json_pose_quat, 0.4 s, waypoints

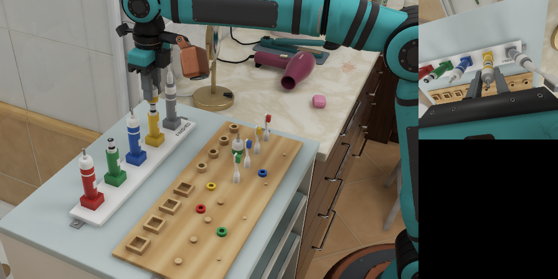R 707 298 150, 0 0 -100, 22 -98 0, 26. Camera -32 1012 735, 51 -64 -58, -78 -63 1
{"arm": {"position": [0.707, 0.298, 0.150], "rotation": [0.001, 0.994, 0.111, 0.001], "gripper": 0.026}}

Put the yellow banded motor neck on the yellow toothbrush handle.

{"arm": {"position": [0.707, 0.298, 0.141], "gripper": 0.000}}
